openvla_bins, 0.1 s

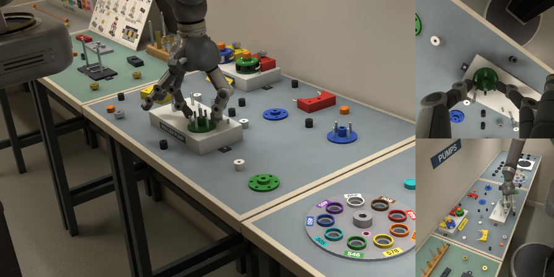R -15 -62 1323, 9 90 43, -88 -12 45, 47, tips 0 -37 175, 30 124 157, 0 33 177, -30 124 158. Base. Camera 602, -10 -89 -44

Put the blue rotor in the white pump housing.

132 119 123 128 133 130 56 128 131 127 128 127 128 128 124 128 128 128 128 128 128 128
